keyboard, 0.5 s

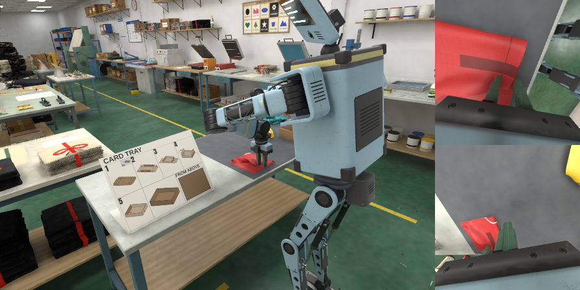R 196 547 1483, -8 98 -17, 76 17 63, 0. L 203 652 1237, 4 100 -3, 65 -4 -76, 27. Base. Camera 1474, -2 40 92, 100 5 0

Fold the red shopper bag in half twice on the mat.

L> a7 w9 x20
